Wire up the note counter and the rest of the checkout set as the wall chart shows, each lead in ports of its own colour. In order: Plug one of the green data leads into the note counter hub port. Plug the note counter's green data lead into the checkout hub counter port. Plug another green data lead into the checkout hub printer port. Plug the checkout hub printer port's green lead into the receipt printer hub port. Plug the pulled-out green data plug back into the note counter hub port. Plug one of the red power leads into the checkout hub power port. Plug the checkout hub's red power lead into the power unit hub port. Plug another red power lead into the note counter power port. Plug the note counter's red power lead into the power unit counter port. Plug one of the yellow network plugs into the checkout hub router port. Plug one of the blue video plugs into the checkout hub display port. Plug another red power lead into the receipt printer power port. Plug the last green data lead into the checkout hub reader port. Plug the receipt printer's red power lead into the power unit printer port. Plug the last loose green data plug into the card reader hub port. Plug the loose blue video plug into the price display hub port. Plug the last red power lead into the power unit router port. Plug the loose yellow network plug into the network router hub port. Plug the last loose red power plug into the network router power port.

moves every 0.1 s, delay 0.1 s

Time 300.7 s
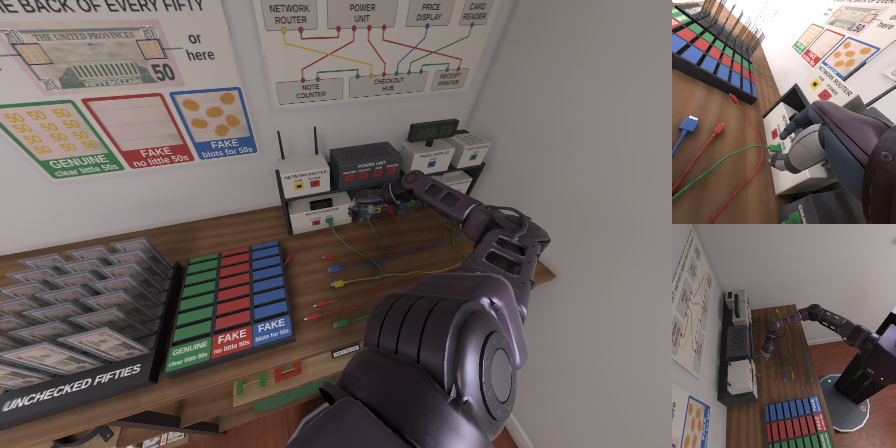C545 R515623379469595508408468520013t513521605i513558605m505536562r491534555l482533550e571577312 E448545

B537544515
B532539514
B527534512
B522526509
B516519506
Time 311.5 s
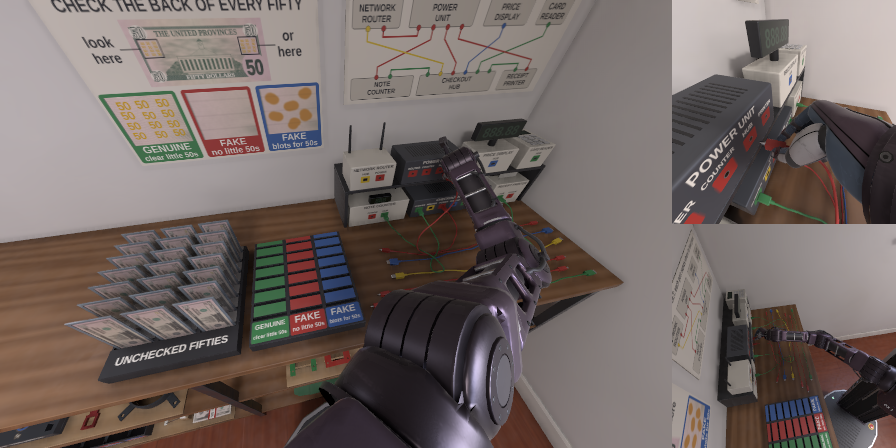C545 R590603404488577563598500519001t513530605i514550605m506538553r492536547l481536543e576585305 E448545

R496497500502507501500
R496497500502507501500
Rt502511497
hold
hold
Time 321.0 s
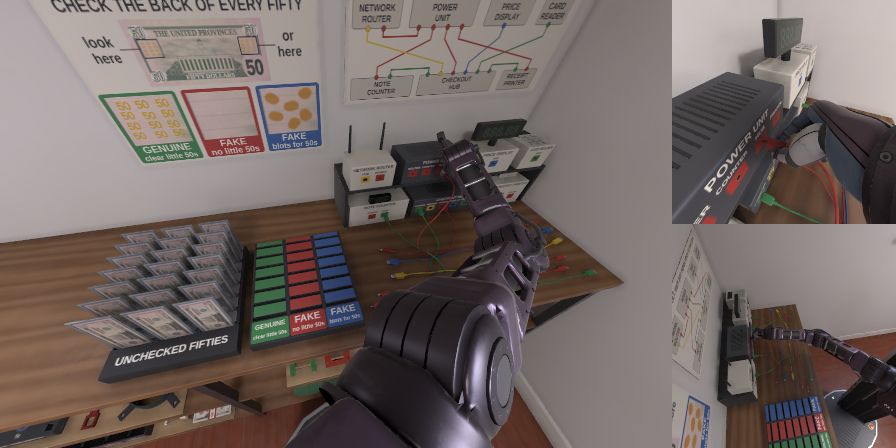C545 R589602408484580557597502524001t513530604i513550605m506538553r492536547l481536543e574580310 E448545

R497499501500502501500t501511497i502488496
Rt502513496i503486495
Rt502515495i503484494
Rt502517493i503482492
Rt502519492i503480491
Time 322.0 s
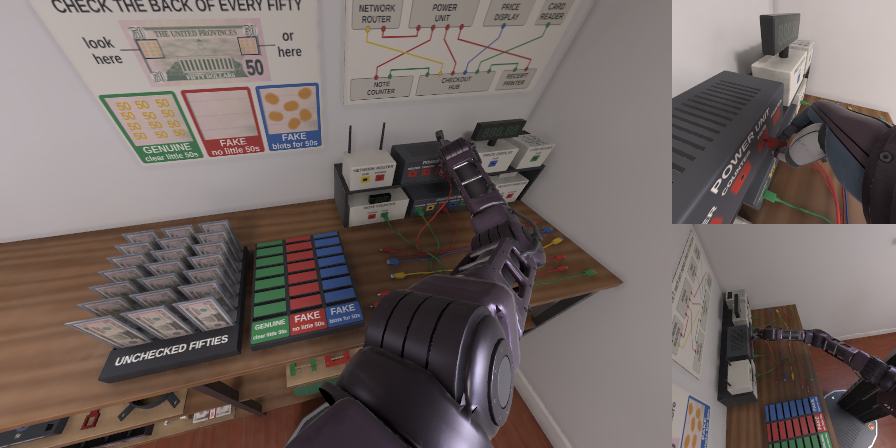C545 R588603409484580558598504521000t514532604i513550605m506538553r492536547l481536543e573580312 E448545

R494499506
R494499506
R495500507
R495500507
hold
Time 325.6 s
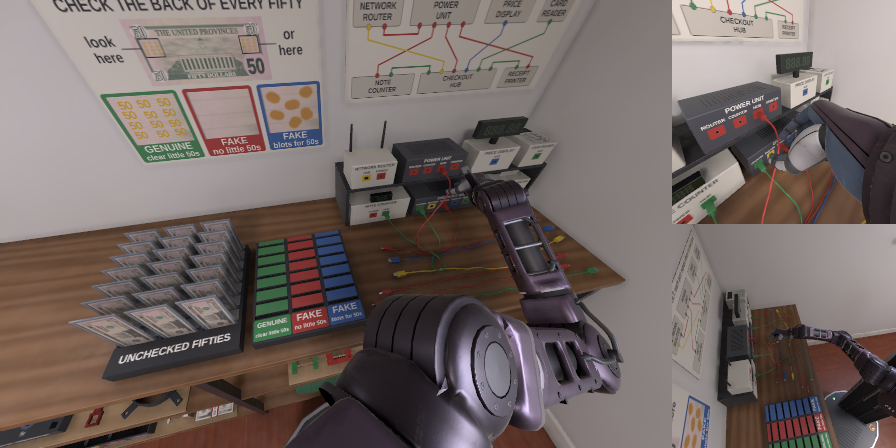C545 R581595378466570563579484559013t512521604i513558605m506536562r492533555l482533550e582595272 E448545

B509541499
B507530499
B503514499
hold
hold
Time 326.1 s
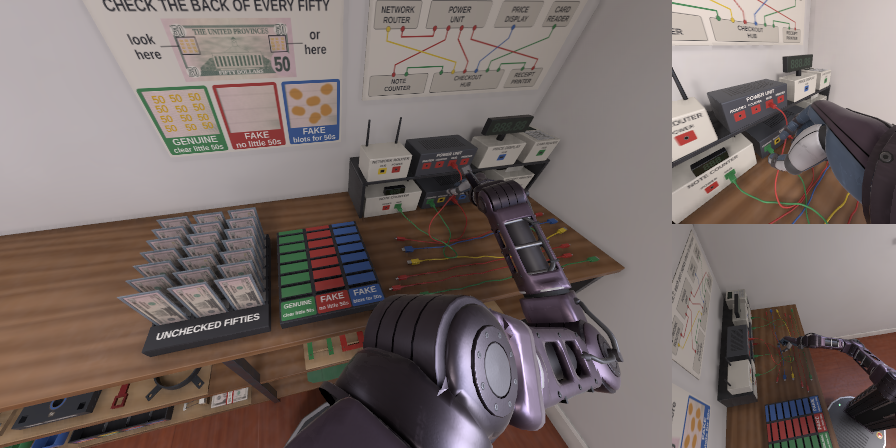C545 R582594379467570564579484559013t512521604i513558605m506536562r492533555l482533550e585595274 E448545

hold
hold
hold
hold
hold
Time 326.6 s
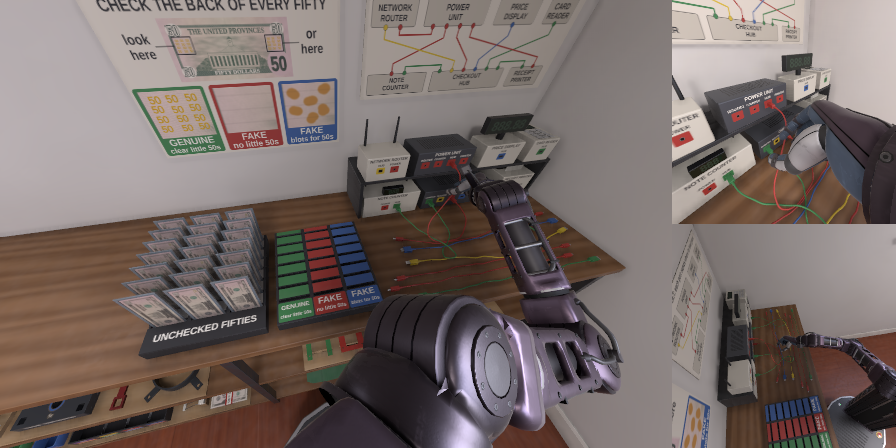C545 R582595378467569564579484559013t512521604i513558605m506536562r492533555l482533550e584595274 E448545

hold
R498499500
hold
R496505500499497500500
R492516501498492500500e495508500
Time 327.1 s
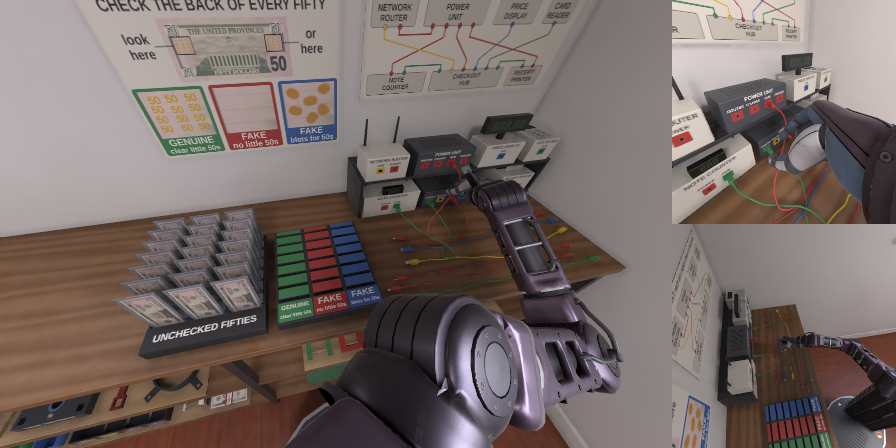C545 R581595378465570563578484561013t512521604i513558605m506536562r492533555l482533550e584595273 E448545

R488527503497487500500e494510500
R485534505496484500500
R483537505495482500500
R483538504495481500500
R484538504496481500500e497501510
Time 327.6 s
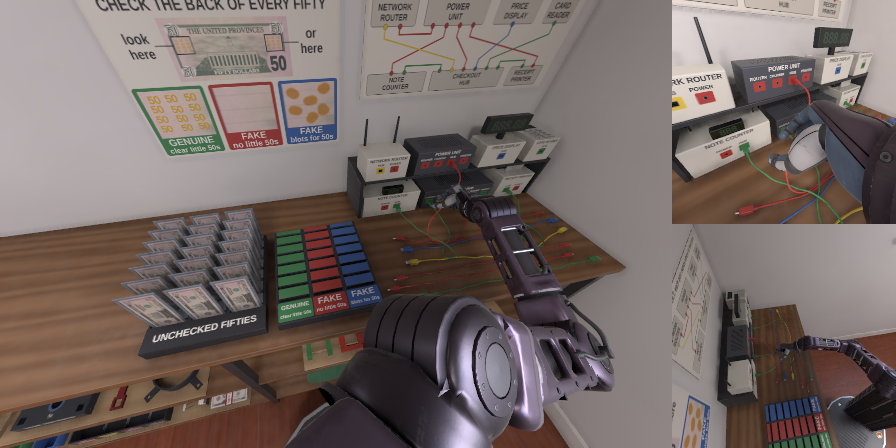C545 R573613380450574545557490581013t512521604i513558605m506536562r492533555l482533550e584595274 E448545

R483538505496481500500e493506515
R483539505495481500500e492505519
R486539505495481499500
R489539504496482500500
R492539503496482500500
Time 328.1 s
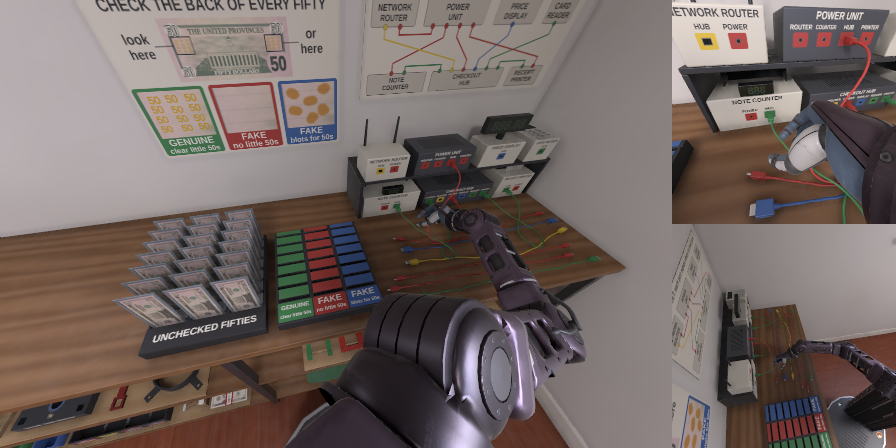C545 R566634382438576520527497596013t512521604i513558605m506536562r492533555l482533550e579599284 E448545

R495534501497485499500
R497526500498492499500
R498517499
R498507499
hold
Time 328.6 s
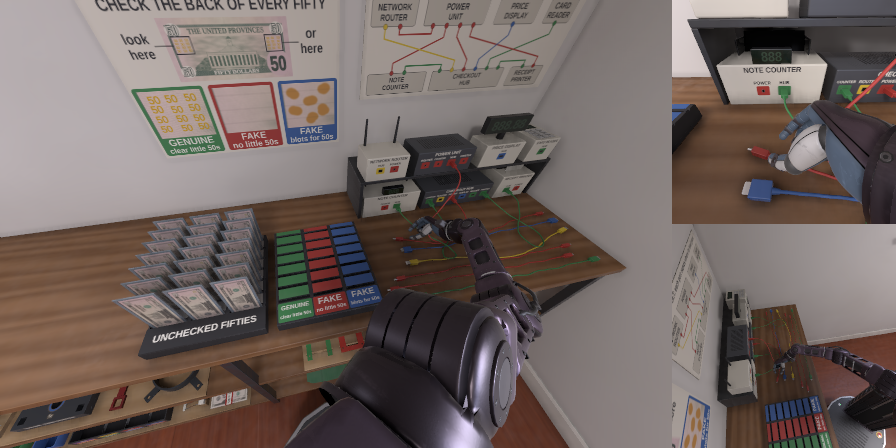C545 R565646382436576509514500599013t512521604i513558605m506536562r492533555l482533550e573602291 E448545

hold
R492504501
R485508502
R482512502500501499500
R484514501
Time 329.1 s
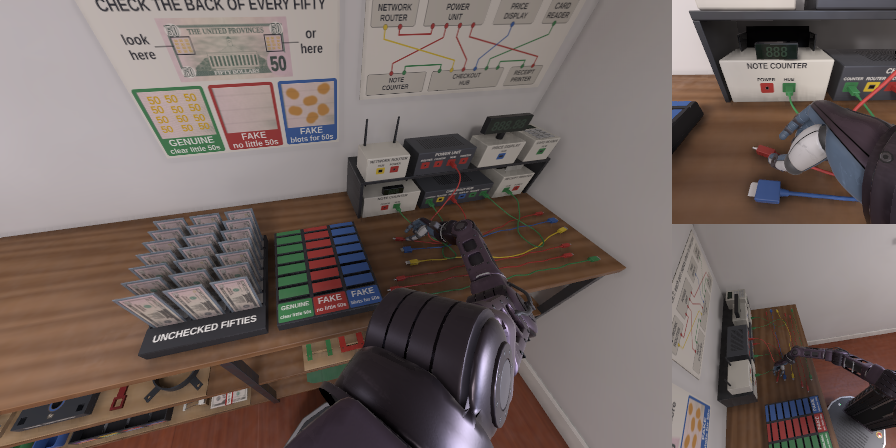C545 R560649383437577509514500599013t512521604i513558605m506536562r492533555l482533550e572604291 E448545

R490514500500501500500
R495511500
R498506500
hold
Rt499501500
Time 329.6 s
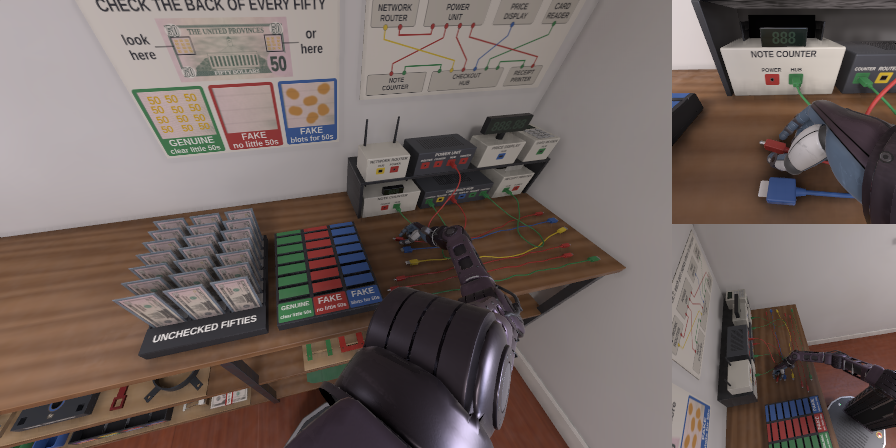C545 R558654383437577510515500599013t514522604i513558605m506536562r492533555l482533550e569606292 E448545

Rt500507499i501494499m500500499r500500499l500500499
Rt500513497i501488497m500500497r500500498l500500498
Rt501520494i503481494
Rt500517494i502484495m500500497r500500497l501500498
Rt500512496i502489496m500500497l501500498
Rt499505499i500496499r500500498
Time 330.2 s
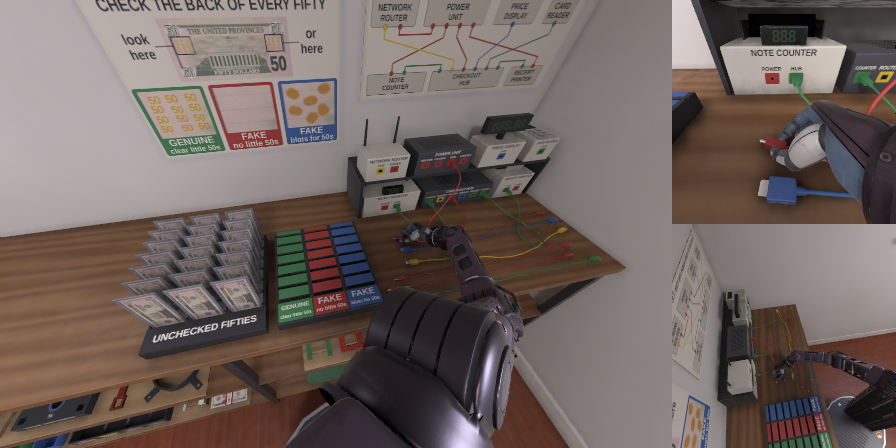C545 R558654383437577510515500599000t515530603i514549604m506536559r492533552l482533548e569606292 E448545

Rt499503499i500497499m500500497r500500498l500500498
Rr500500498l500500498
Rt499505498i500494498m500500497r500500498
R499499499t499503499i500496499r500501498l500500498
R499491499498502499500t500506499i501494499m500500498
R499483500496504499500t500505499i501495499m500501498l500501499
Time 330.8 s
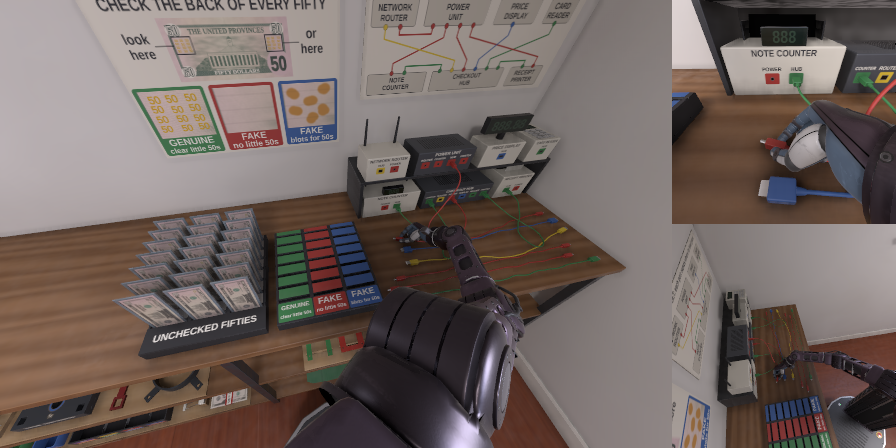C545 R558653383437577510516501599001t514529603i513550604m506536554r492534549l482533544e570605291 E448545

R499481500493507498500r499501499l500501499
R498485500489511497500t501508498i501492498
R497487501487513497500t501510497i501490497l500501499
R497487503487513497500t501511496i502488495r500501499e512477510
R496488504487513497500t501513495i502486494
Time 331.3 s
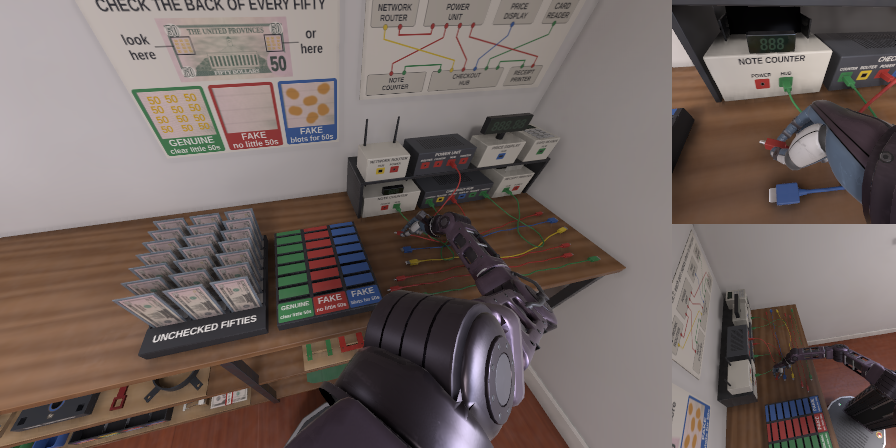C545 R558645383442581506534518592001t514530603i513550605m506537553r491535548l482535543e578596292 E448545

R496489505486513497500t501511496i502489495r500501499
R495492507486513497500t501513495i502488495
R494495509487513497500t501507498i501493498
R493497510489514497500t501505499i501495499
R493499510491514497500
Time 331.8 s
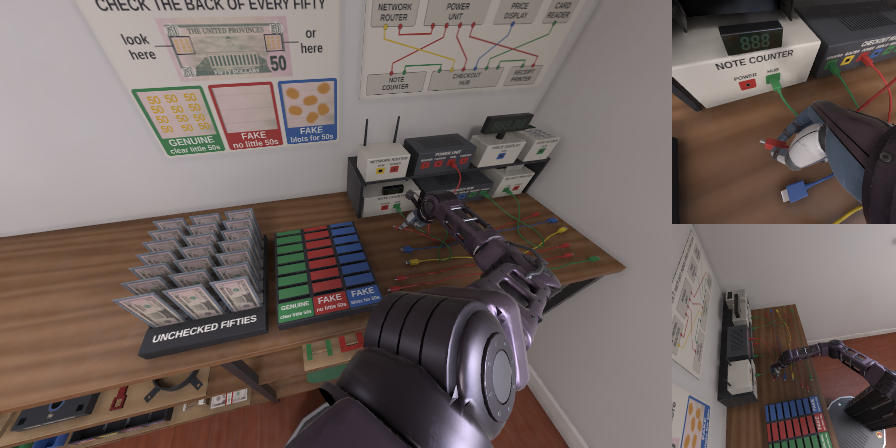C545 R556642387447585500556535575001t514530604i513550605m506537553r491536547l482535543e577588302 E448545

R494500509498514496500t501506499i501493498
R494499508506515496500t501507498i501492498
R493499507510515496500
R493500507511515496500
R493501508511515496500
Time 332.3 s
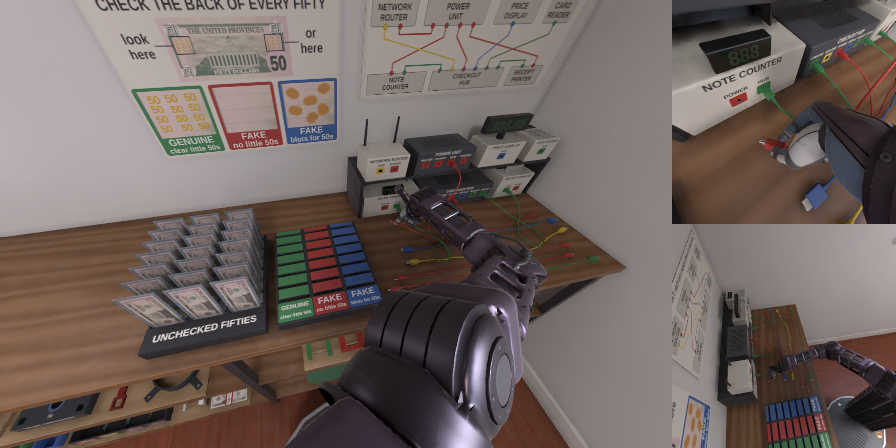C545 R553642393455587520576526559001t514530604i513550605m506537553r491536547l482535543e574590304 E448545

R493501508511515496500e491511502
R493502508510515496500e489511503
R494502508511515496500e486514505
R494503509511515496500
R494503509511515495500
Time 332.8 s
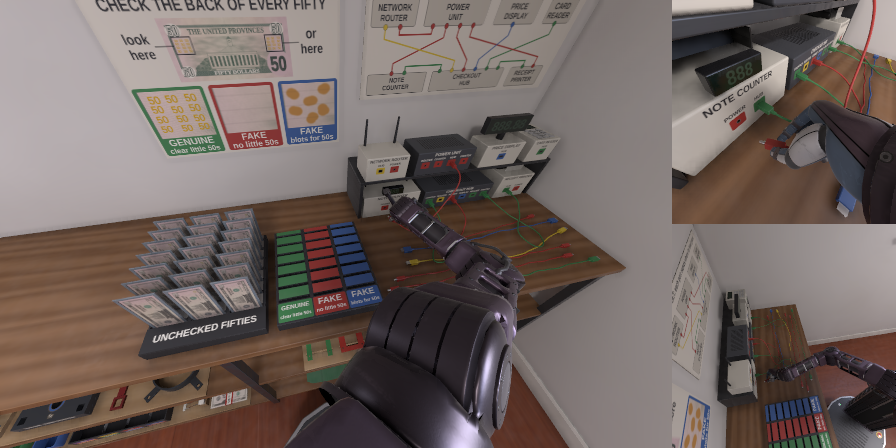C545 R551644398470583547591510540001t514530604i513550605m506537553r491536547l482535543e568597305 E448545

R495503509510516495500
R495503509510515496500
R494504512507509498500t501507498i501491497
R495504514503504499500
R497502509
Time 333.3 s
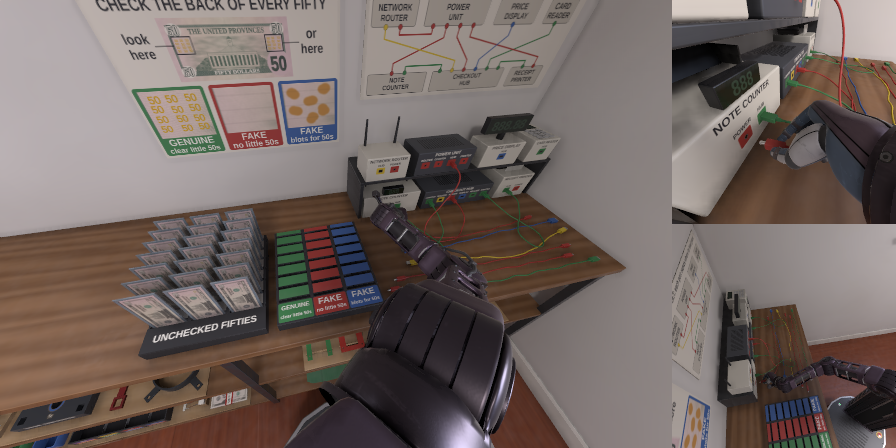C545 R550646405486577562598501521001t514530604i513550605m506537553r491536547l482535543e557603310 E448545

Rt501508498i501490497
Ri501491497
hold
hold
hold
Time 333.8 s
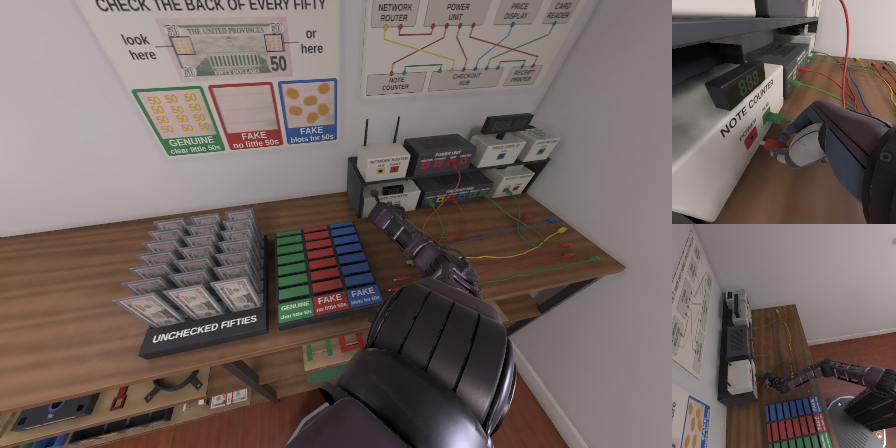C545 R549646406486577562598500521001t514530604i513550605m506537553r491536547l482535543e556603310 E448545

R499499502499503500500
R499498505498505500500
R498498506498504500500
R498499505
R499499505
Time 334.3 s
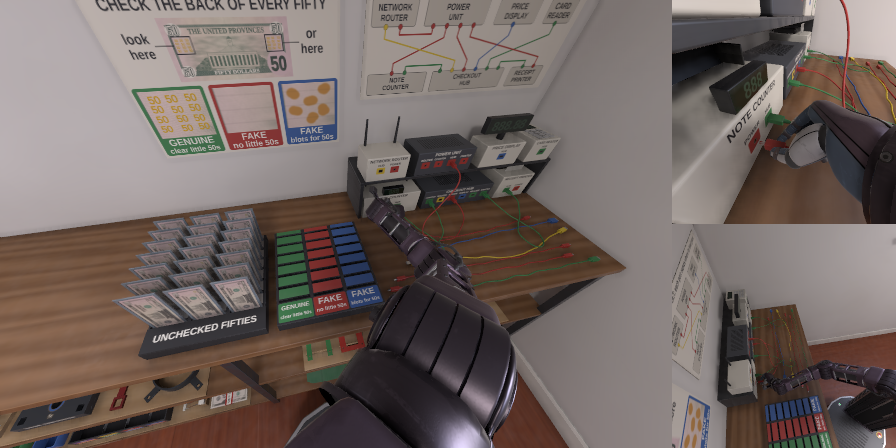C545 R549646408489579561599501516001t514530604i513550605m506537553r491536547l482535543e553603313 E448545

R499499504
R498499503
R498499502
R498499502500501500500
hold
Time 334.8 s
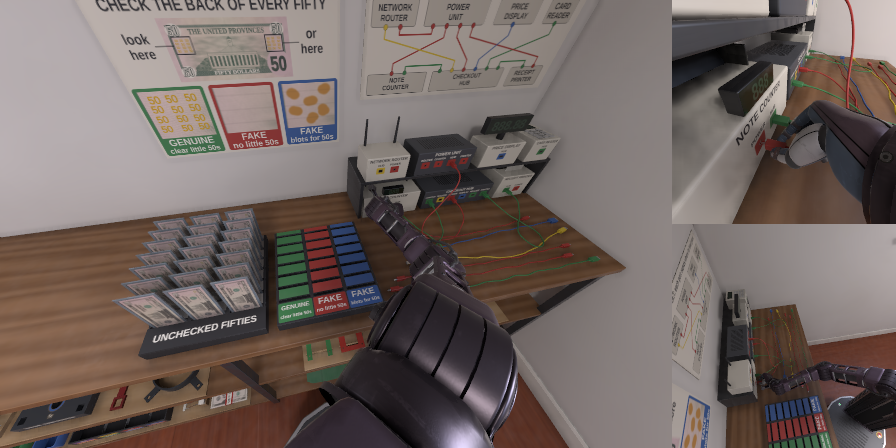C545 R549645410489579561599501516001t513530604i513550605m506537553r491536547l482535543e551602315 E448545

R498500501t503510497i502490496
R498500501t504512496i502488495
Rt504514495i503486494
R498499501t504516494i503484494
Rt504518493i503482493
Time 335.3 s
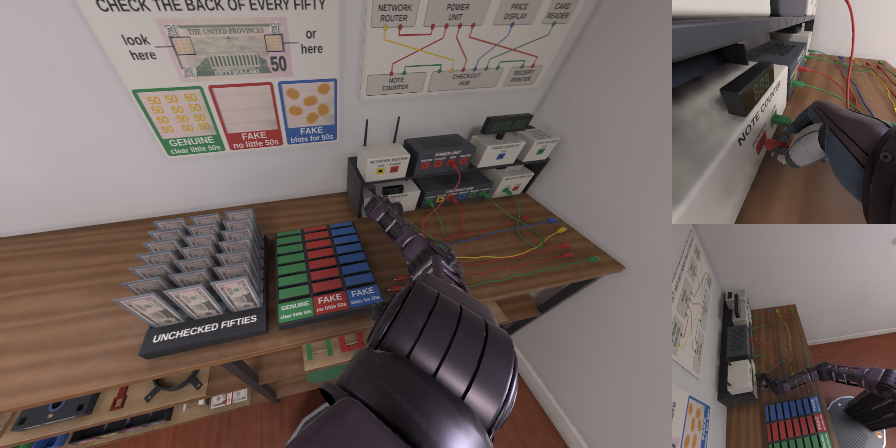C545 R548645410490579561599501515000t513530604i514550605m506537553r491536547l482535543e550602316 E448545

Ri502481492
hold
R498500501500500501500i502481491
R497500500500502502500t504517493i497480490
R496500499500503502500
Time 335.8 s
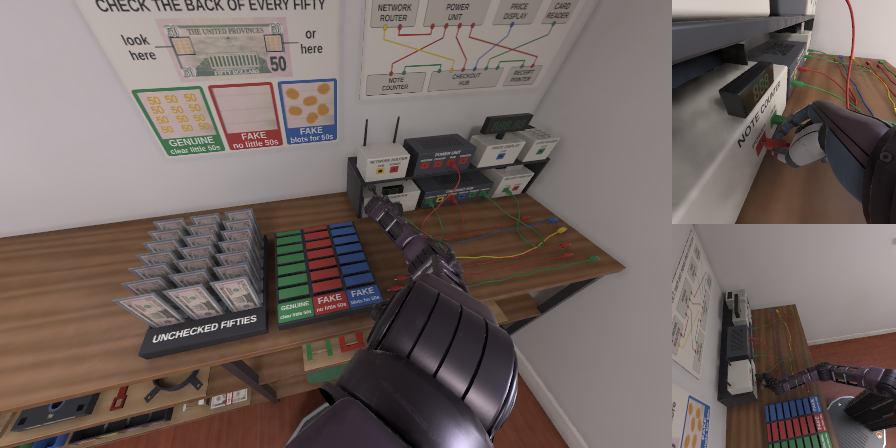C545 R548645410489579561599503514000t512531604i516549605m506537553r491536547l482535543e549602316 E448545

R497500498499503502500t507517493i501482492
R499500498499503502500t506512496i501489496
Rt505508498i501494498
Rt504509497i501493498
Rt504511496i502491497
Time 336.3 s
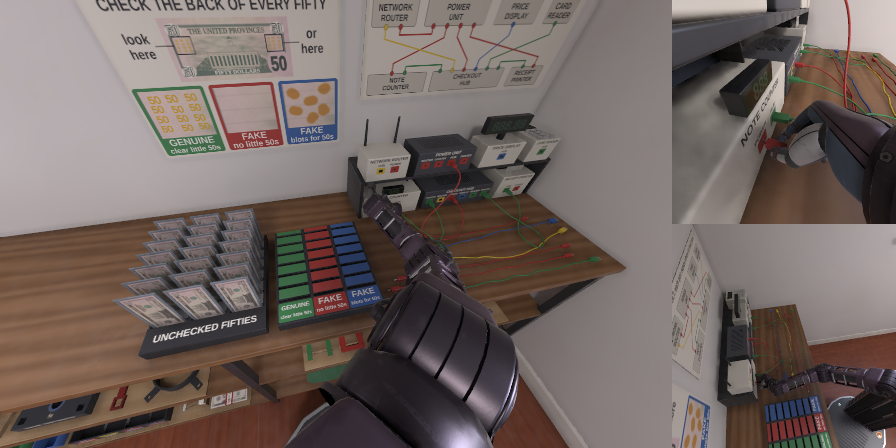C545 R548646410490579561599505510001t514529605i513549605m506537553r491536547l482535543e549603316 E448545

Rt503509497i501493498
hold
hold
Ri501492497
R501498499
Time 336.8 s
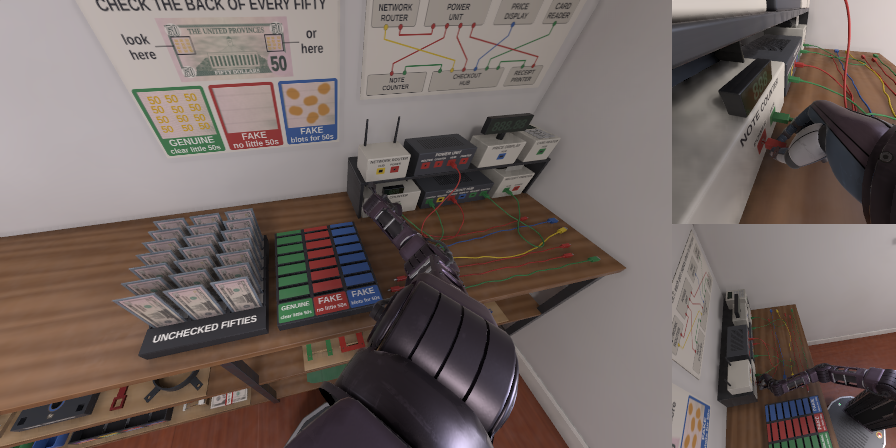C545 R548646410490579561599505510001t514530604i513550605m506537553r491536547l482535543e549603316 E448545

hold
R500499499
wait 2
R500499498
R501499496e506498499
R502500494
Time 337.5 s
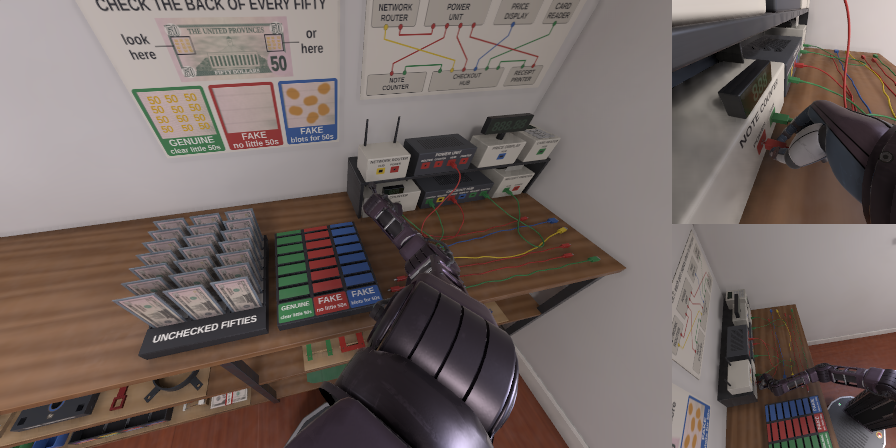C545 R548645410490579561599505510001t515529604i513549605m506537553r491536547l482535543e550602316 E448545

R502500493
R502499493501498499500
R502498493502495498500t500508498
R503499494503494497500
R502499494503493497500
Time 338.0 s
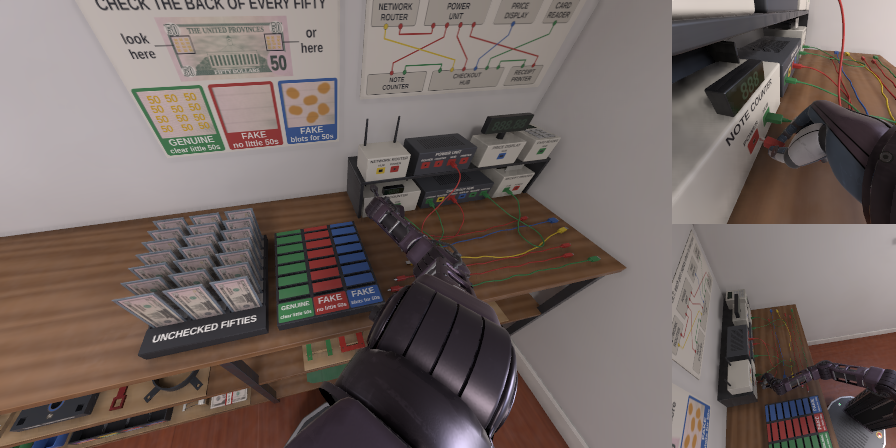C545 R549645407489578561599503515001t517529604i513549605m506537553r491536547l482535543e555602312 E448545

R501499495502495497500
hold
Rt499508497
hold
hold
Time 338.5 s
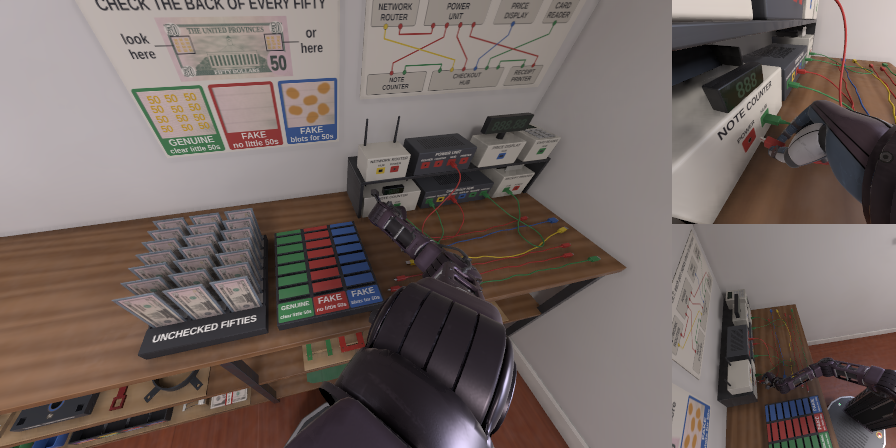C545 R550645405488577563598499520001t516530604i513549605m506537553r491536547l482535543e557602311 E448545

hold
hold
hold
hold
Rt498507498
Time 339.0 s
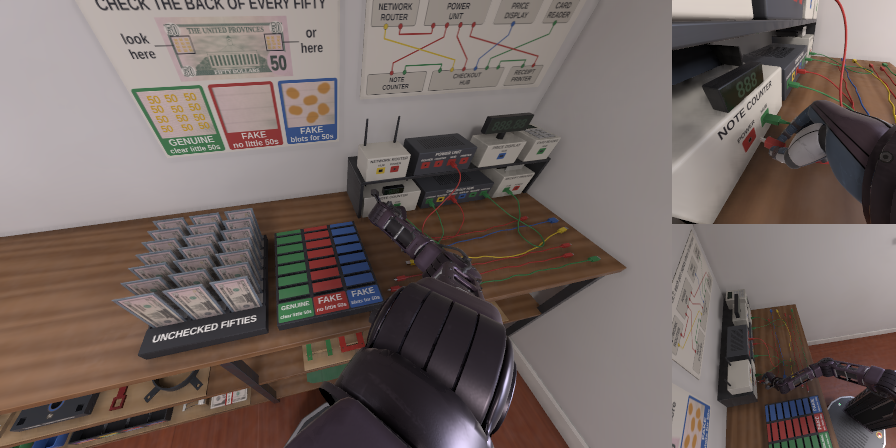C545 R550645405488577563598499520001t516530604i513549605m506537553r491536547l482535543e557602311 E448545

hold
hold
hold
Rt501508497
R499499500
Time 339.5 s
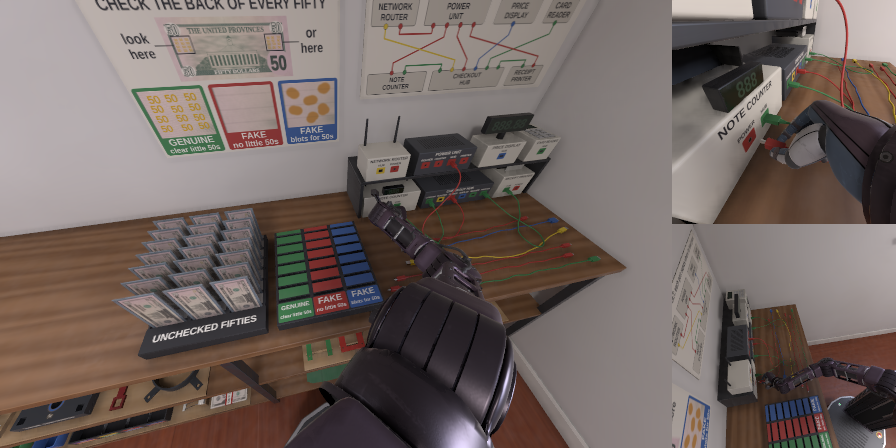C545 R550645405488577563598499520001t514529604i513549605m506537553r491536547l482535543e557602311 E448545

R498498503496500499500
R496498506494500499500
R496498507495500499500
R497499506
R498499504
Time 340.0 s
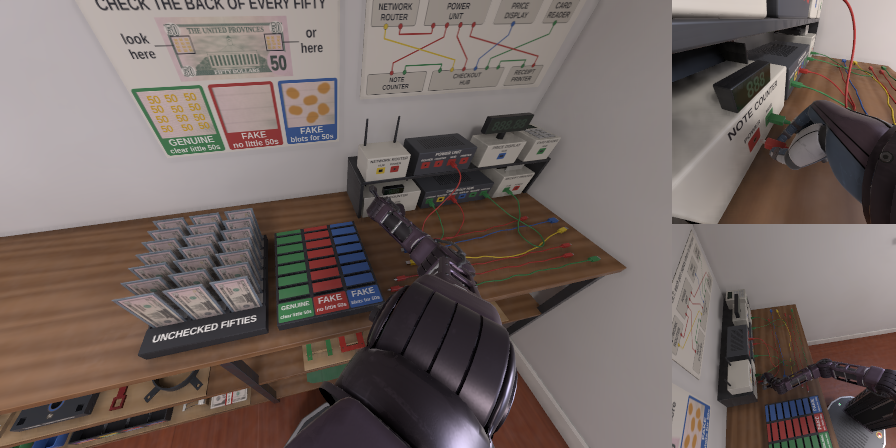C545 R549645408489581557598500520001t514529604i513549605m506537553r491536547l482535543e554601314 E448545

R499499504
R499499503
R499499502
R498498502500501501500
hold
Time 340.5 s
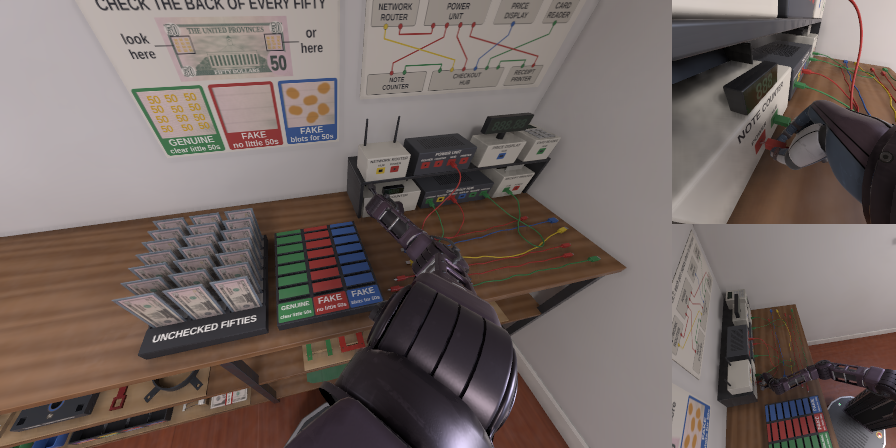C545 R549645410489581557598500520001t514529604i513550605m506537553r491536547l482535543e552600316 E448545

R498499501t502510497i502490496
Rt502512496i502488495
R498499501t502514496i502486495
Rt503516495i503484494
R499500501501501500500t503518494i503483493
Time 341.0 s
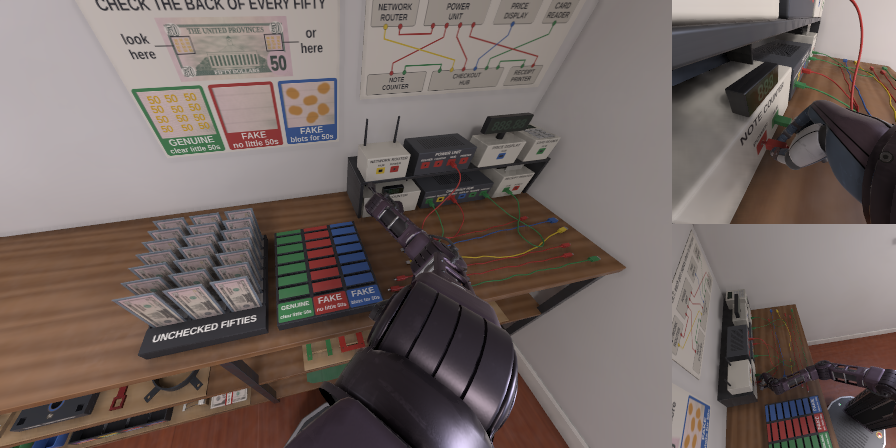C545 R548644410488581557598501519001t513530604i513550605m506537553r491536547l482535543e551600317 E448545

R499500501t504518493i504481492
hold
hold
R498500500499502502500
R498500499499504504500
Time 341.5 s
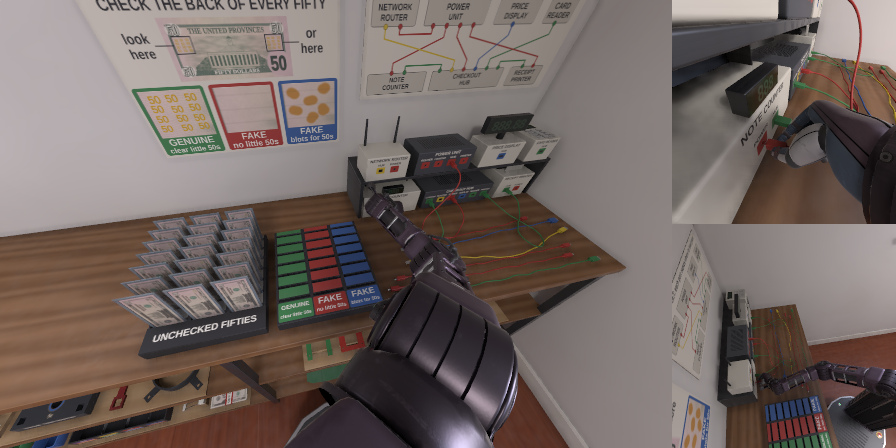C545 R548644410489581558598500518000t513531604i513550605m506537553r491536547l482535543e551601317 E448545

R497500499499505504500
R497500499500504503500
hold
R499500500500501501500
hold
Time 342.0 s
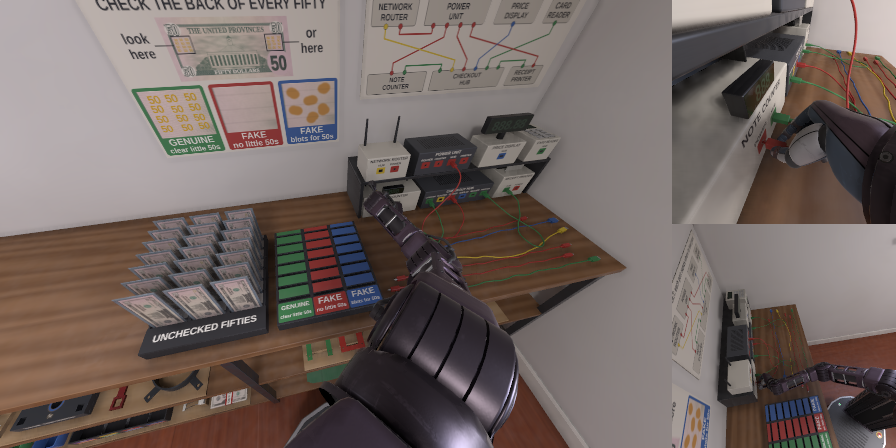C545 R548645410488581558599506512000t514531604i513549605m506537553r491536547l482535543e550601317 E448545

hold
R499500501t503521490i504478489
R498500502t504527486i506473485
R497500503t505528485i506472484
R496500505i506471484
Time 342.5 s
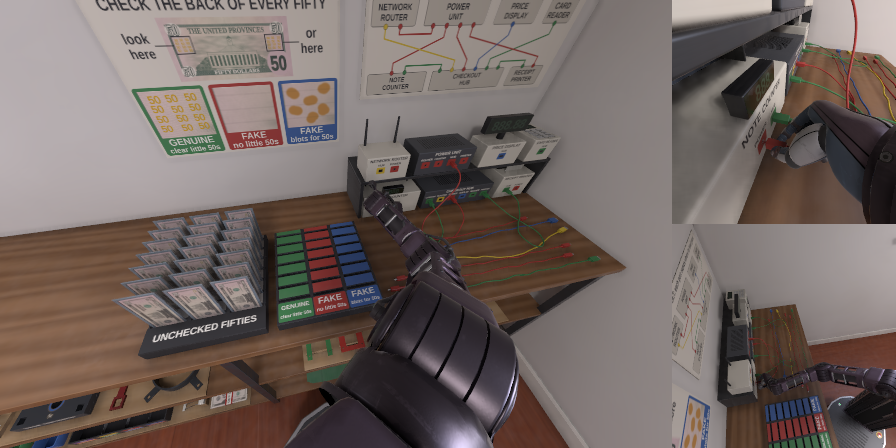C545 R548645411488581557599506512000t513531604i513550605m506537553r491536547l482535543e549601318 E448545

R496500506
R496500507
R496501507
R496501507
hold
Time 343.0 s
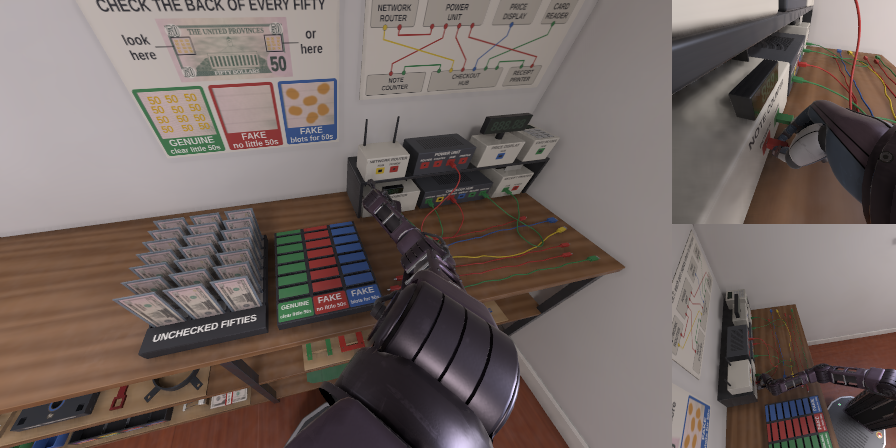C545 R547645413489581557599506511000t513532603i513550605m506537553r491536547l482535543e546600320 E448545

hold
hold
R497500501t504514495i503484494
R499500499t501500500i500499500
R499500498t500498500i500502500
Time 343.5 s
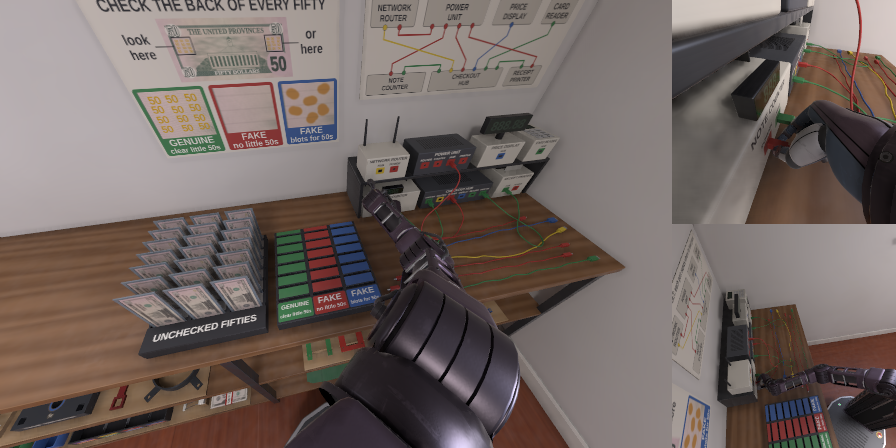C545 R547645412488581558599506511000t513532603i513551605m506537553r491536547l482535543e547601319 E448545

R499500498t500496500i500504500
R500500498t500492500i500505499m500500502r500500501l500500501
R500498496t500491501i500506500m500499506r500497503l501498502
R501490491i500503500m500498506r500498505l500498504
R503482486502499500500i499500500m500499506r500499503l500499503e522495490
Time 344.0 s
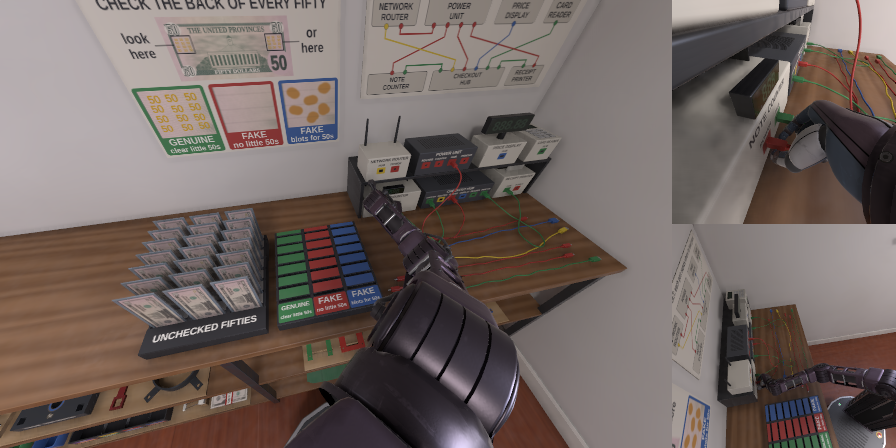C545 R548644411488581558599506512011t512524604i513558605m506537556r492534549l482534544e550601317 E448545

R506476479505494501500i500499500m499500504r500500502l500500502e536495479
R508474473508489503500i500499500m499501503r500501503l500501503e544496468
R510472468511487503500
R511473466512488502500r500501503
R513473463514491499500m500500501r500500502
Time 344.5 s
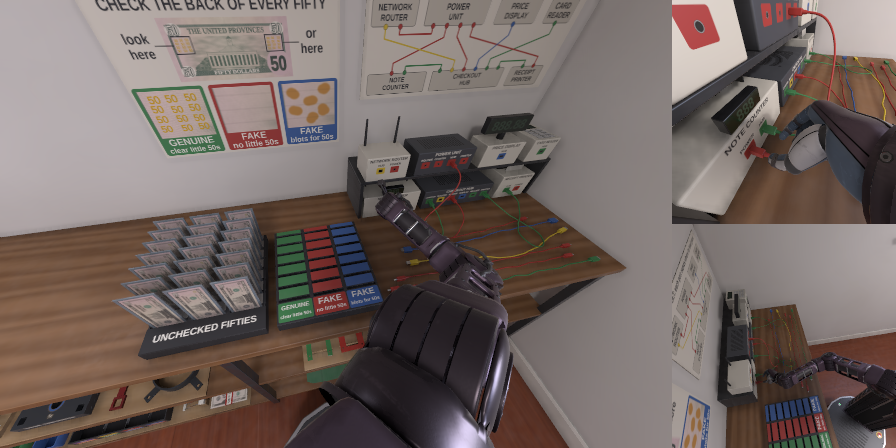C545 R551632398477572565596507527013t512521604i513558605m505536561r492534554l482534549e570600300 E448545

R514474461516495497500
R515474458517497495500e518508445
R515475457516498495500e514505446
R514477459514499496500e510503448
R513480463513499497500e506502452
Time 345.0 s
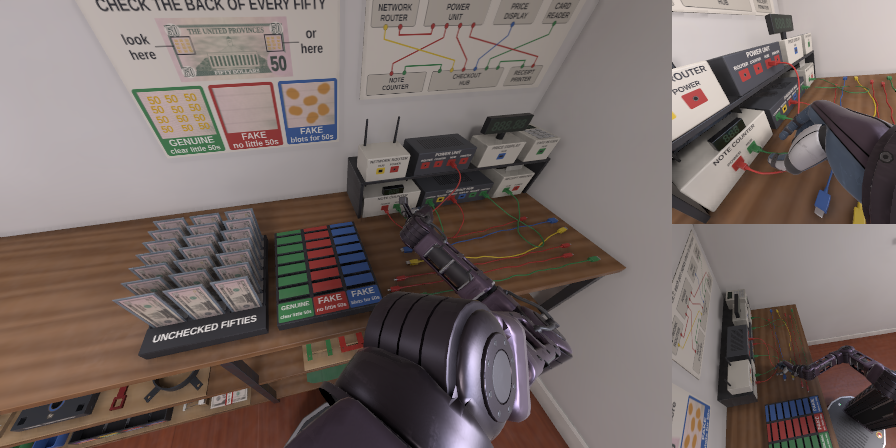C545 R558618378475555580593492535013t512521604i513558605m505536562r492534555l482534549e579603273 E448545

R511483470510499497500e502501460
R508487477507499498500e497504468
R504493487504499499500e496505481
Re497503493
hold
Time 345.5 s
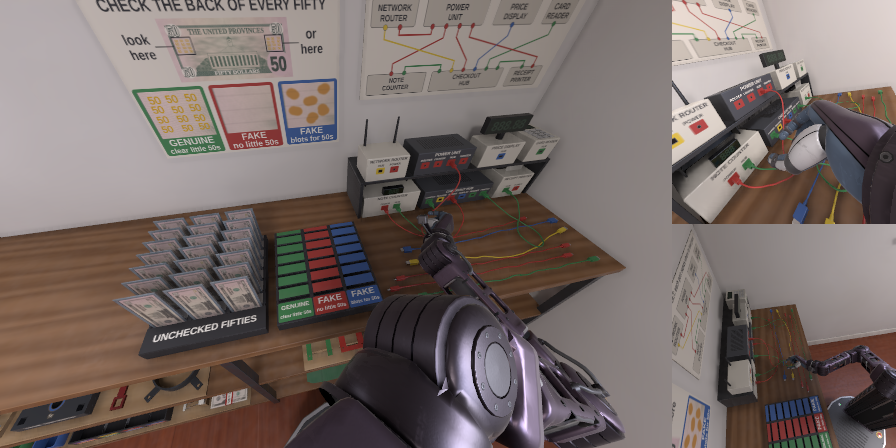C545 R563610366475545586592484535013t512521604i513558605m505536562r492534555l482534549e579603259 E448545

R498500500
hold
B499495494
B497487483
B494477470
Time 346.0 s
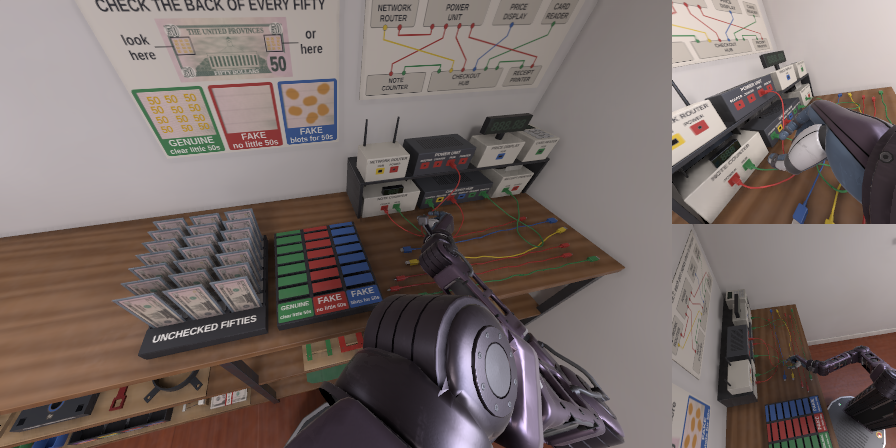C545 R563610367475544586592484535013t512521604i513558605m505536562r492534555l482534549e581604260 E448545

R502501502 B491468458
B489460447
B487454439
B485449431
B484446427
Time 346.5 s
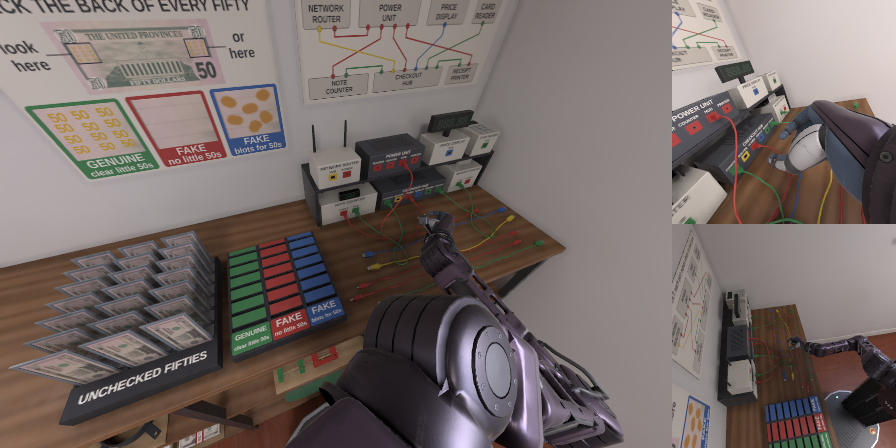C545 R563611367475545586592484535013t512521604i513558605m505536562r492534555l482534549e582604259 E448545

B482442422
B482441422
B482442423
B484446428
B485450432
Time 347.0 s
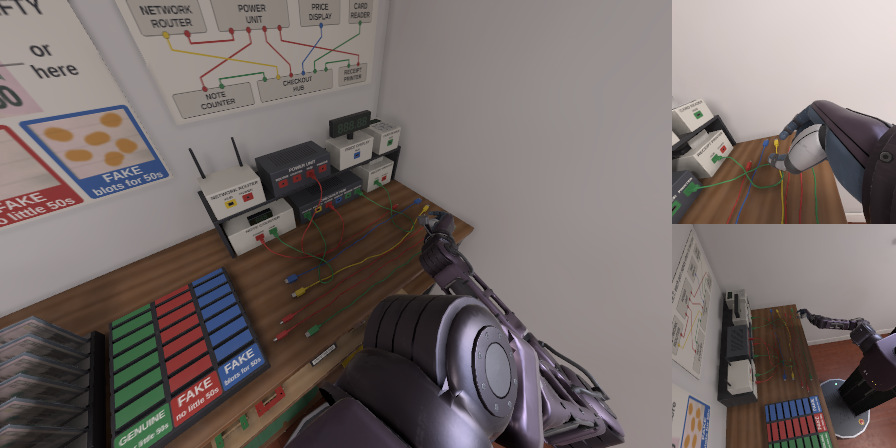C545 R563611366475545586592485535013t512521604i513558605m505536562r492534555l482534549e581604258 E448545

B487455439
B489462448
B492470460
B494478471
B497488484
